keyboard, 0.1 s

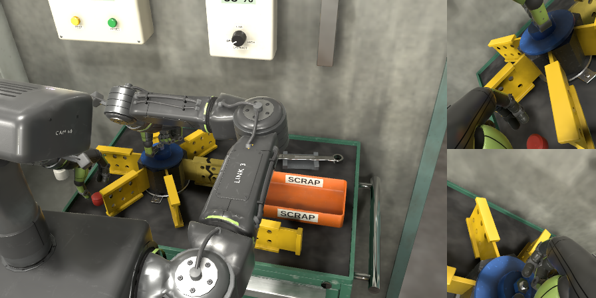R -189 696 901, -1 100 2, 52 -1 86, 12, tips 18 27 106, 17 66 107, 6 43 74, -10 40 66, -21 39 59. L -350 746 835, 0 100 1, -41 1 -91, 42, tips 15 -18 124, 24 -76 125, 6 -75 125, -10 -40 66, -22 -39 59. Base. Camera 1762, -4 62 79, 100 6 0

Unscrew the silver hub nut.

R> s1 e12 L> x1
